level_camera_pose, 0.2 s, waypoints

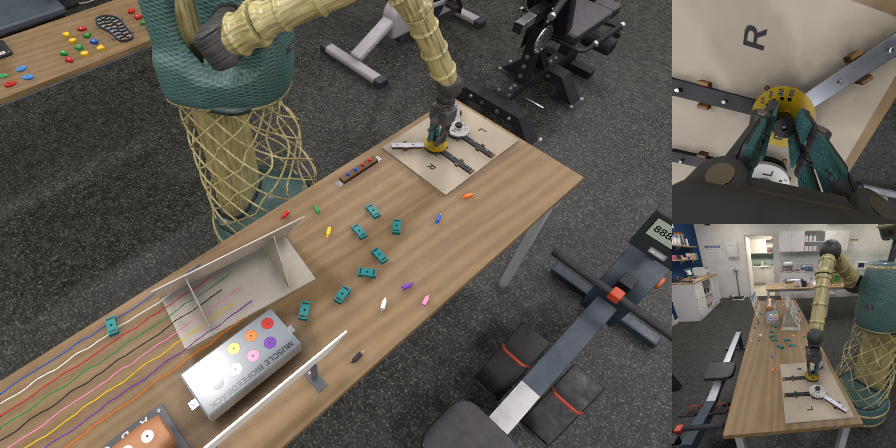R 383 1174 1313, 0 100 0, -64 0 77, 25. Base. Camera 1232, 0 79 61, 100 0 0
R596793578500600500436500577025 B500500500

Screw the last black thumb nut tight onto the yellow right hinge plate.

R595794578500600500424500565040
